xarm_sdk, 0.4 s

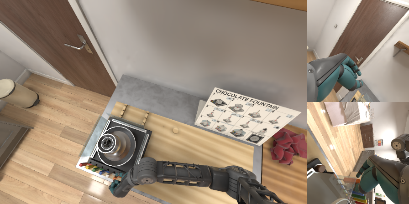R 105 176 169, 25 66 -71, -94 33 -2, 12, tips 15 28 125, 15 65 125, 6 44 71, -10 40 65. L 158 490 467, 53 -77 -34, -82 -57 0, 14, tips 15 -32 124, 21 -61 125, 4 -61 125, -13 -61 122. Base. Head 0 68. Camera 217 0 870, 37 0 -93, 0 -100 0
right.set_servo_cartesian([104.9, 175.6, 169.2, -178.7, 45.0, -108.6])
right.set_gripper_position(105)
right.move_thumb(15.5, 27.9, 124.6)
right.move_index(15.2, 65.4, 125.4)
right.move_middle(6.2, 44.1, 71.0)
right.move_ring(-9.8, 40.1, 65.1)
left.set_servo_cartesian([157.6, 490.5, 466.9, 179.3, -69.9, -54.6])
left.set_gripper_position(122)
left.move_thumb(14.9, -32.3, 124.2)
left.move_index(21.2, -61.4, 125.2)
left.move_middle(3.8, -60.9, 125.2)
left.move_ring(-12.9, -61.2, 121.7)
base.move(0.0, 0.0, 0.0)
head.move(0.0, 68.2)

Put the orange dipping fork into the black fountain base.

right.set_servo_cartesian([104.9, 175.6, 177.3, -178.7, 45.0, -108.7])
right.set_gripper_position(309)
right.move_thumb(15.4, 8.9, 124.6)
right.move_index(15.2, 84.5, 125.4)
right.move_middle(6.2, 43.1, 74.0)
right.move_ring(-9.9, 40.1, 65.6)
left.set_servo_cartesian([157.7, 490.7, 467.1, 179.3, -69.9, -54.6])
left.set_gripper_position(125)
left.move_thumb(14.9, -32.1, 124.2)
left.move_index(21.3, -61.2, 125.2)
